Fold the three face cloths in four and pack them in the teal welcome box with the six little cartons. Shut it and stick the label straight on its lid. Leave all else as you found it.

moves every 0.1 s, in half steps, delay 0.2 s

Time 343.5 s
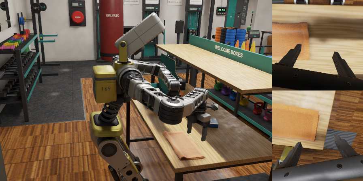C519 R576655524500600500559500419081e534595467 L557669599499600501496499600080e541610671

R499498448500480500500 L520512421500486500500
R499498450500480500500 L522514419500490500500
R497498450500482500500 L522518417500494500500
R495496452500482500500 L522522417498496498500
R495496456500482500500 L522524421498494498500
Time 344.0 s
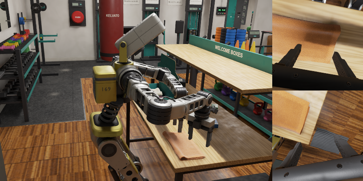C519 R575654510500600500573500432081e522594462 L563672577499600501483499598080e547612649

R497498464498482500500 L520524431500494498500
R497498472498484500500 L517526446500494500500
R498498484500486502500 L509528464
R498498492500490502500 L505530480500498498500
R500500498500494500500 L504528492500498498500
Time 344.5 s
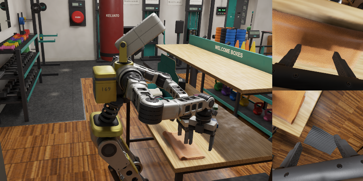C519 R574653500500600500583500444081e515593460 L568679559499600501478499597080e545616628

L500526498e496506494
L500522500
L500518498
L500512500
L500508500
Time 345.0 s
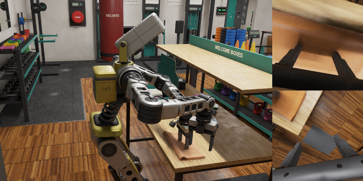C519 R574653499500600500585500448081e514592460 L568686557500600501477499597080e543618624

hold
hold
L500506500500500500490
L500506500500500500490
hold
hold
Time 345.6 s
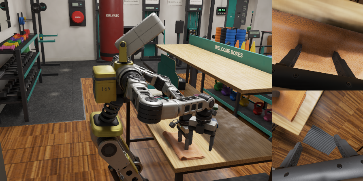C519 R574653499500600500585500448081e514592460 L568686557500600500477500597070e543619623

L500506502500500500492
hold
hold
hold
L500506502500500502490
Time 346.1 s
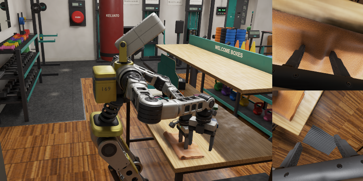C519 R574653499500600500585500448081e514592460 L568686557500600500477500597062e543619624

hold
hold
hold
L500506502500500500490
L500506502500500500490
hold
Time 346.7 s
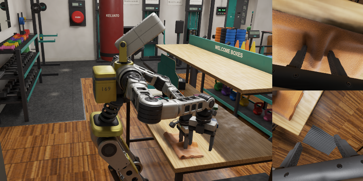C519 R574653499500600500585500448081e514592460 L568686557500600500477500597053e543619623

hold
L500506502502498500492
hold
L500506502500500500500
hold
L500506502500500500490
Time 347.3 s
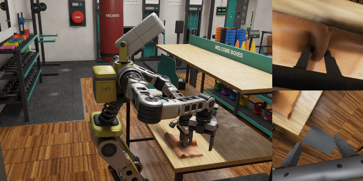C519 R574653499500600500585500448081e514592460 L568686557500600500477500597036e543619623

hold
hold
hold
L500508502500500502490
hold
hold
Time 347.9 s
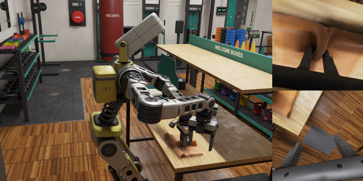C519 R574653499500600500585500448081e514592460 L568686557500600500477500597027e543619624

hold
L500506502500500500490
hold
L502508502
hold
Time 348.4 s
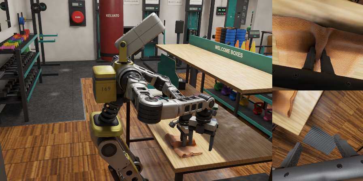C519 R574653499500600500585500448081e514592460 L568686557500600500477500597015e543619624

L502508502502498500493
hold
L500508502500500500493
L500508502500500500493
L502508502500500500494
L502508502500500500494
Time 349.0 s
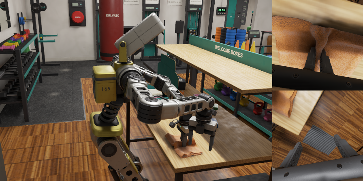C519 R574653499500600500585500448081e514592460 L568686557500600500477500597012e543619623

L502508504500500500494
hold
hold
L502494504
L502480504
L500462504
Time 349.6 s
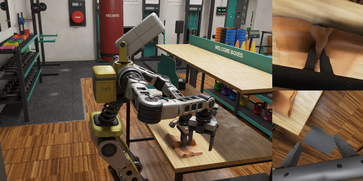C519 R574653499500600500585500448081e514592460 L568686557500600499477501597012e543619624

L500450502
L500444504
L500444506
L500444506e512464510
L500444508e510468512
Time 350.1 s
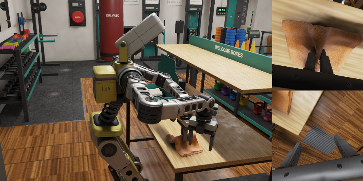C519 R574653499500600500585500448081e514592460 L568676558500600500477500597011e545614626

L500444514e510472512
L500444518
L501442528
L501440538
L499442546
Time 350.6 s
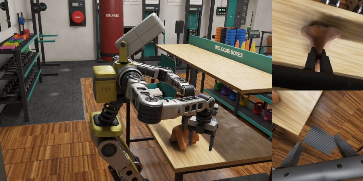C519 R574653499500600500585500448081e514592460 L568661561500600500477500597011e547607630

L499446550
L499452554
L500458558
L500462566
L498464574e494474570
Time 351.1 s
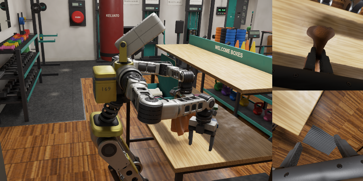C519 R574653499500600500585500448081e514592460 L568646573500600500477500597011e549600642

L494468582e490458578
L492470590e482464583
L493474594e474484587
L493478596e468492585
L493486596e464490579
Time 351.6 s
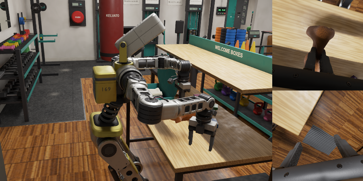C519 R574653499500600500585500448081e514592460 L567637594500600500477500597011e546593662

L491492594e456480581
L488498592e450482579
L488500592
L487500594
L485500596
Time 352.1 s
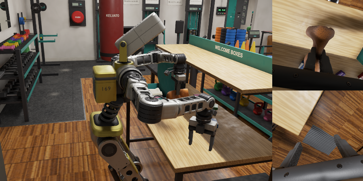C519 R574653499500600500585500448081e514592460 L565633619500600500477501597011e536590685

L483500599
L483500599
L483500598
L481500599
L481500597e423498540
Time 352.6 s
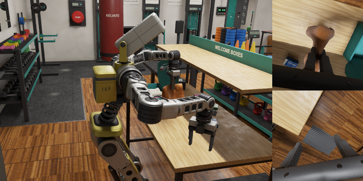C519 R574653499500600500585500448081e514592460 L561633645500600499477501597011e518592702

L481500595e425498534
L480498593e427498528
L480500593
L480500591
L480500587
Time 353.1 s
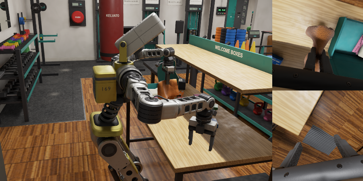C519 R574653499500600500585500448081e514592460 L555633671500600499477501597011e498592713

L482500583
L482502581
L482506579
L482510577
L484512574
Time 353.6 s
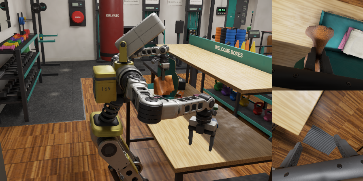C519 R574653499500600500585500448081e514592460 L550633694500600500477500597011e483593716

L484510568
L485508554
L489506536
L494504518
L500502506
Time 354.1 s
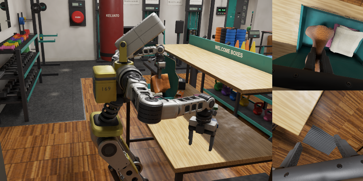C519 R574653499500600500585500448081e514592460 L546636712500600500477501597011e475593716

hold
hold
hold
hold
hold
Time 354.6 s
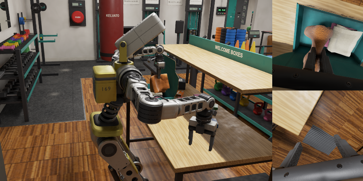C519 R574653499500600500585500448081e514592460 L545637715500600500477500597011e474593716

E505500
E524499
E555496
E589493
E617491
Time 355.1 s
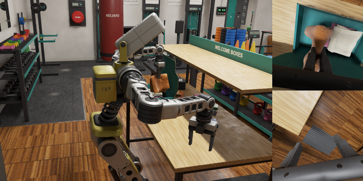C519 R574653499500600500585500448081e514592460 L545637715500600500477500597011e474593716

E633490
E633490
E618491
E590493
E554496
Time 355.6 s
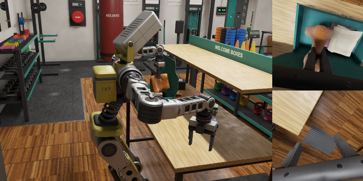C519 R574653499500600500585500448081e514592460 L545637715500600500477500597011e474593716

hold
hold
hold
hold
hold
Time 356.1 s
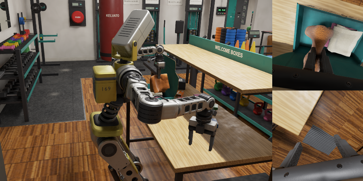C519 R574653499500600500585500448081e514592460 L545637715500600500477500597011e474593716

hold
hold
hold
hold
hold
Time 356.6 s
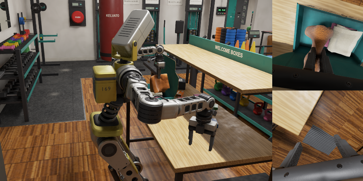C519 R574653499500600500585500448081e514592460 L545637715500600500477500597011e474593716

hold
hold
hold
hold
hold
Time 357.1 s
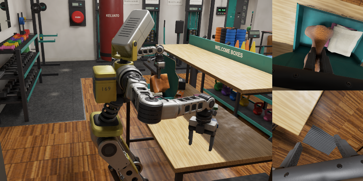C519 R574653499500600500585500448081e514592460 L545637715500600500477500597011e474593716

hold
L500512500
L500526500
L500536503
L500540503
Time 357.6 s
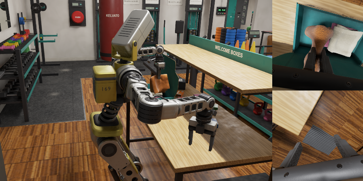C519 R574653499500600500585500448081e514592460 L546638715500600500477500597011e474593716

L499534506
L499524508
L497514515
L494510525
L492508537
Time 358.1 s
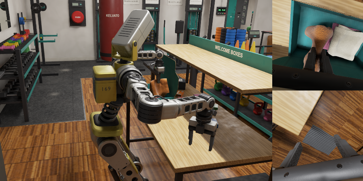C519 R574653499500600500585500448081e514592460 L545647717500600500477500597011e473595716

L489506544
L488504546
L488506546
L489508544
L491510540
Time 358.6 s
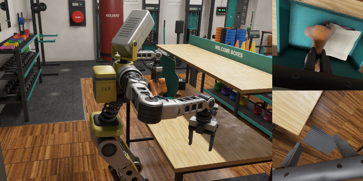C519 R574653499500600500585500448081e514592460 L543649727500600500477500597011e471595716

L492512537
L492516535
L492520532
L492524532
L492526532
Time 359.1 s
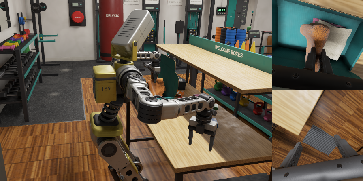C519 R574653499500600500585500448081e514592460 L540653738500600500477500597011e471595716

L492526532
L492526529
L492526529
L492526529
L492524529
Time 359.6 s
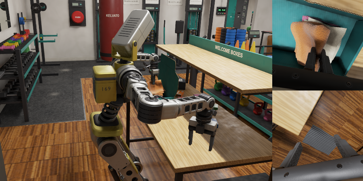C519 R574653499500600500585500448081e514592460 L538659745500600500477500597011e472597716

L494522528
L496524527e514498502
L493524526e513498500
L494522528
L493524526
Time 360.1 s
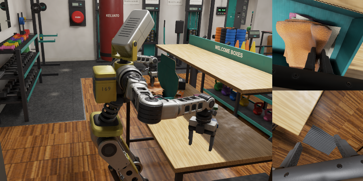C519 R574653499500600500585500448081e514592460 L536666754500600500477500597011e476598716

L494524525
L495524522
L495524522503500500500
L495520519
L497514512
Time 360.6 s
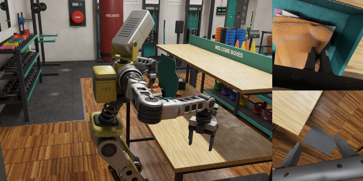C519 R574653499500600500585500448081e514592460 L535672759500600500477500597011e480600716

L498508507
hold
hold
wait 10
L501502502500500500508
L500502503
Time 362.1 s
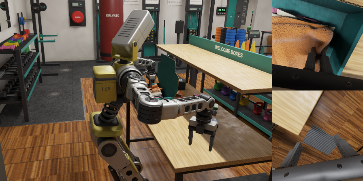C519 R574653499500600500585500448081e514592460 L534674762500600500477500597011e482601715

L500502503500500500512
L500502503
L501500502500500500517
L500500503
L500500503500500500505
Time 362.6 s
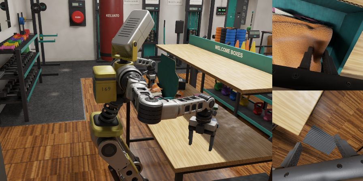C519 R574653499500600500585500448081e514592460 L534674762500600500477500597039e482601715

L498494504
L500484503500500500503
L498466504
L497454502
L496446501
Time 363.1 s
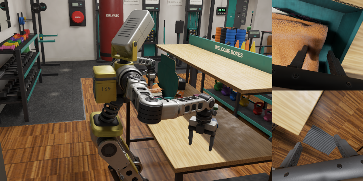C519 R574653499500600500585500448081e514592460 L534672763500600500477500597050e482601715

L497446500501500502505
L495450491
L491454479498500501503
L486456463
L483456450500500500503
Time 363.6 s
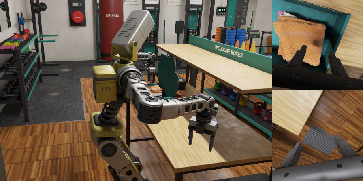C519 R574653499500600500585500448081e514592460 L533658762500600501477499597059e478597716

L480454437
L477454426500500500503
L473456414
L473458409
L477466423
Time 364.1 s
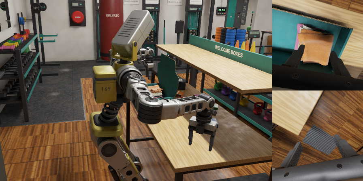C519 R574653499500600500585500448081e514592460 L528646746500600501477499597064e464594715

L484476444
L492488471
hold
hold
L500502500
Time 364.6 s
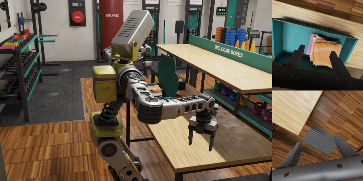C519 R574653499500600500585500448081e514592460 L523639731500600501477499597064e453592713

R499500498 L502502499 B501500501
B510500501
L502500499 B524500500
B535500500
B536500500
B525500500
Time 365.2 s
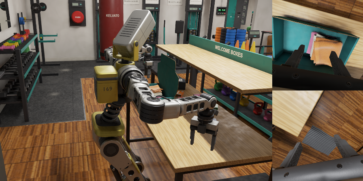C519 R578653500500600500585500448081e518592461 L527639732500600501477499597064e458592714

hold
hold
hold
hold
hold
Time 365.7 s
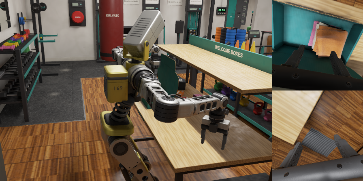C519 R589653503500600500585500448081e529592464 L538639735500600500477499597064e468592717

hold
hold
R500508500e500508500 L500508500e500508500
R500522500e500522500 L500522500e500522500
R500538500e500536500 L500538500e500536500
R500550500e500542500 L500550500e500542500
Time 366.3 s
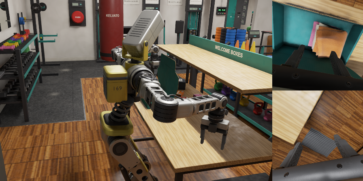C519 R588654503500600500585500448081e528593464 L537640735500600501477499597064e468593716

R500554500e500544500 L500552500e500542500
R500548500e500542500 L500548500e500542500
R500540500e500542500 L500540500e500542500
R500532500e500542500 L500532500e500542500
R500518500e499534498 L500520500e501534502
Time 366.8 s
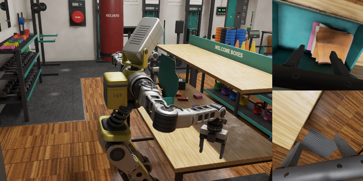C519 R588666503500600500585500448081e528603464 L537652735500600500477499597064e468603716

R500506500
hold
hold
hold
L499500496500500500504
